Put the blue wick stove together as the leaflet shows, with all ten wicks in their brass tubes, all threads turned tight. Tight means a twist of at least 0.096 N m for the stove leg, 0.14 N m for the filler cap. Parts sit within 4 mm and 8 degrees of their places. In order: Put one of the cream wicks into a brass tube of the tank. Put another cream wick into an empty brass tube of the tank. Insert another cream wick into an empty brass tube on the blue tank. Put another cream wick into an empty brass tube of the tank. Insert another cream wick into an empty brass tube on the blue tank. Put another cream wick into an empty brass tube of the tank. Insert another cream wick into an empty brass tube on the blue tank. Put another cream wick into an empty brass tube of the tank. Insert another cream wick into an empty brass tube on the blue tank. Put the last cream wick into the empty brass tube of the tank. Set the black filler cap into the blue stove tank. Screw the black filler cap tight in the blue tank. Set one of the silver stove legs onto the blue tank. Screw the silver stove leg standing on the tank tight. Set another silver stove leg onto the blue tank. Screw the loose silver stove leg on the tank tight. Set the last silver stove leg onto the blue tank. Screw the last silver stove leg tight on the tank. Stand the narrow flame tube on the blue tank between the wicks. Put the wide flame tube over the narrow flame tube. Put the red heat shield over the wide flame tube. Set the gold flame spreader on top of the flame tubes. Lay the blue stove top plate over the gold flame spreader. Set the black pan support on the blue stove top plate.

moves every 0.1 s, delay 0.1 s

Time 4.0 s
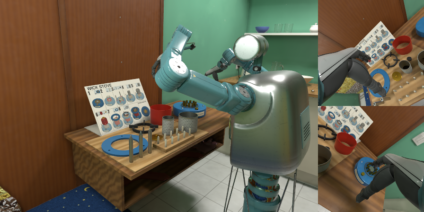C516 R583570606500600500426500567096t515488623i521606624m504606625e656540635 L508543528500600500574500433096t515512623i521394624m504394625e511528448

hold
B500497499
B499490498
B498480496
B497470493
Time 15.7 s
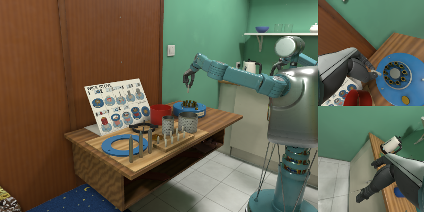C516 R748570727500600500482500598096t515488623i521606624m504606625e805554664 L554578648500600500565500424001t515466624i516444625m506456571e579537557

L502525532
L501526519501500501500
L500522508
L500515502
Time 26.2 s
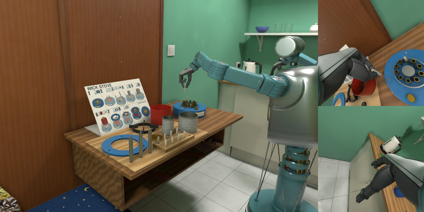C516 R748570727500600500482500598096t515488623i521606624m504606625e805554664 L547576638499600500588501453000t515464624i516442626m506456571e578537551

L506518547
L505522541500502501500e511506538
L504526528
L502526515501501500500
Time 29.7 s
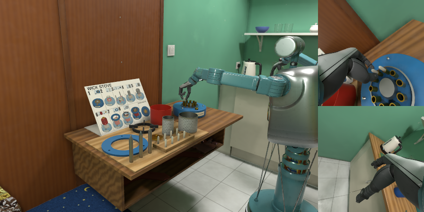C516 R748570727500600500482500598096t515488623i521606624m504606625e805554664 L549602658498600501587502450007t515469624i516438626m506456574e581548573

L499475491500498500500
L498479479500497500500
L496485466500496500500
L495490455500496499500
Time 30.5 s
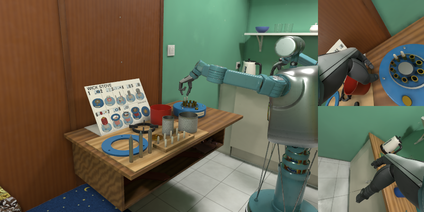C516 R748570727500600500482500598096t515488623i521606624m504606625e805554664 L546589633498600501590502457011t515472624i516435626m506456574e577542549

L495501446499498499500
L494501447499498499500
L494501447499498499500
L494502447499498500500
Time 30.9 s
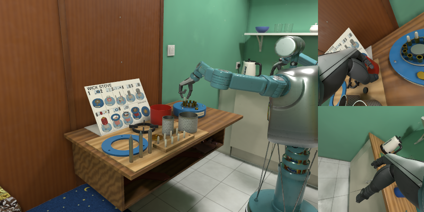C516 R748570727500600500482500598096t515488623i521606624m504606625e805554664 L544589610499600501592501460011t515472624i516435626m506456574e578545527

L494503447500497500500
L495504447
L495505447499498499500
L494506447499498500500
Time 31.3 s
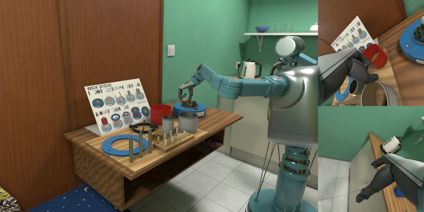C516 R748570727500600500482500598096t515488623i521606624m504606625e805554664 L542590587499600501593501463011t515472624i516435626m506456574e585552508

L494508448500497500500
L494509448e528521470
L495509448499498499500
L495512448499497499500
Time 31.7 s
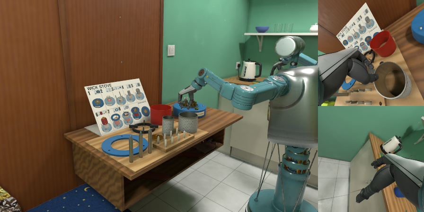C516 R748570727500600500482500598096t515488623i521606624m504606625e805554664 L539593565499600501594501466011t515472624i516435626m506456574e595560492

L494514449499497500500
L495517452500497500500e527516482
L496520457500496500500
L497522469500496500500
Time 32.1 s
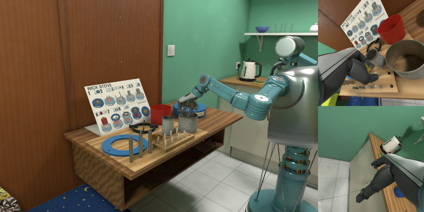C516 R748570727500600500482500598096t515488623i521606624m504606625e805555664 L537599543500600500595500470011t515472624i516435626m506456574e608567482

L498522479499497500500
L498518490
L499513496500499500500
L500507500
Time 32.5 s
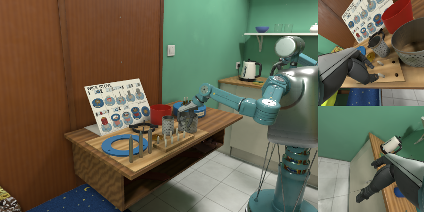C516 R748570727500600500482500598096t515488623i521606624m504606625e805555664 L536607533500600500596500474011t515472624i516435626m506456574e614570479

hold
L500500501
hold
L500500500
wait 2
L499505499500500499500
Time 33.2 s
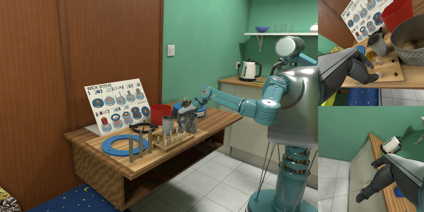C516 R748570727500600500482500598096t515488623i521606624m504606625e805555664 L536609533500600500597500474011t515472624i516435626m506456574e614570479

L499510499
L499514500e500504501
L500515500t500497500i500503500e501506501
L500513500t500495500i500505500
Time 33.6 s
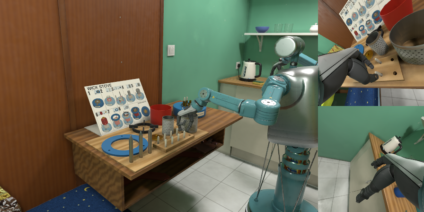C516 R748570727500600500482500598096t515488623i521606624m504606625e805554664 L536613533500600500597500474011t515472624i516435626m506456574e614570479

L500509499i500505500
L500505500t500496500i500506500
Lt500496500i500506500
Li501506500
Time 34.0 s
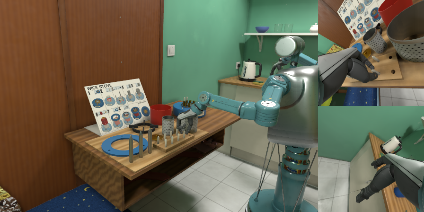C516 R748570727500600500482500598096t515488623i521606624m504606625e805554664 L535617533500600500597500474004t515467624i516441626m506456574e614571479

Lt500501500
Lt500498499i500503498m500501499
Lm500501498
Lt501495499i501503499m500500498
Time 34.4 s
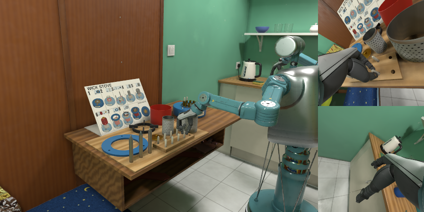C516 R748570727500600500482500598096t515488623i521606624m504606625e805554664 L536617533500600500597500474002t515467624i516445626m506456573e614571479

Lm500500498
hold
hold
L500491500
